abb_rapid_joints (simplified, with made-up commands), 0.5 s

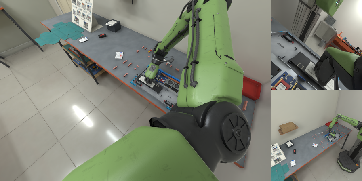R joints -63 135 89 57 30, 384 -333 28, -3 5 -100, -43 90 6, 0, tips 21 44 80, 17 48 125, 6 43 75, -10 40 66. Torso joints 632. Base. Camera 106 -35 572, 44 -27 -86, -53 -85 0
MoveAbsJ [-63.1,135.4,89.1,57.3,29.6], v10, fine, tool0;
g_MoveTo 0.0;
Set_thumb [20.8,43.9,80.4];
Set_index [17.2,48.0,124.6];
Set_middle [5.9,43.4,74.7];
Set_ring [-9.9,40.1,66.2];
Set_torso [631.9];
Set_base [0.0,0.0,0.0];

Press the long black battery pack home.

MoveAbsJ [-63.1,135.4,89.1,57.4,29.7], v10, fine, tool0;
Set_thumb [20.7,44.1,80.4];
Set_index [16.3,51.8,125.3];
Set_middle [5.9,43.7,74.9];
Set_ring [-9.5,40.3,66.0];
Set_torso [628.0];
